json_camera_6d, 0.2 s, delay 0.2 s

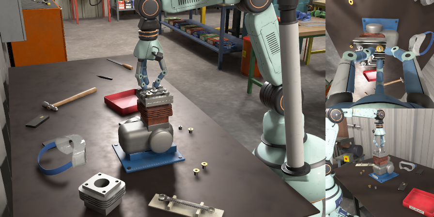R -45 -84 1218, 0 91 42, -99 -5 12, 29, tips 0 -22 147, 19 11 147, -20 11 147. Base. Camera 711, 0 -91 -41
{"arm": {"position": [-0.045, -0.084, 1.218], "rotation": [-0.126, 0.415, -0.901, -0.992, -0.048, 0.116], "gripper": 0.029, "thumb": [0.000, -0.022, 0.147], "index": [0.019, 0.011, 0.147], "middle": [-0.020, 0.011, 0.147]}, "base": [0.000, 0.000, 0.000]}

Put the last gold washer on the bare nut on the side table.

{"arm": {"position": [-0.045, -0.074, 1.223], "rotation": [-0.126, 0.415, -0.901, -0.992, -0.049, 0.116], "gripper": 0.028, "thumb": [0.000, -0.022, 0.147], "index": [0.019, 0.012, 0.147], "middle": [-0.020, 0.011, 0.147]}, "base": [0.000, 0.000, 0.000]}
